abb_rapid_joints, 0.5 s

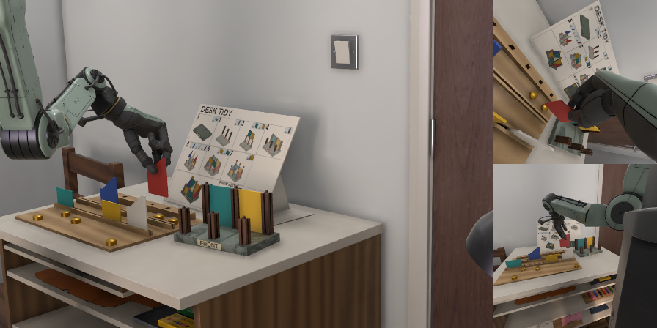R joints -77 12 95 -40 -85 22, 336 466 161, 30 -32 -90, 74 67 1, 0, tips 20 47 148, 30 65 150, 8 64 150, -13 51 68. Torso joints 811. Base. Camera 451 -1491 581, 6 98 -21, 100 -6 -4
MoveAbsJ [-76.6,11.6,94.6,-39.8,-84.7,21.9], vmax, fine, tool0;
g_MoveTo 0.0;
Set_thumb [19.5,46.8,148.4];
Set_index [30.2,65.2,149.7];
Set_middle [7.8,64.4,149.6];
Set_ring [-13.3,50.9,67.8];
Set_torso [811.2];
Set_base [0.0,0.0,0.0];

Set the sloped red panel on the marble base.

MoveAbsJ [-74.6,9.6,98.8,-37.3,-82.7,15.9], vmax, fine, tool0;
Set_thumb [20.7,61.1,143.1];
Set_index [28.9,58.4,147.0];
Set_middle [7.1,57.4,146.1];
Set_ring [-13.3,51.0,67.7];
Set_base [-0.2,0.0,0.0];
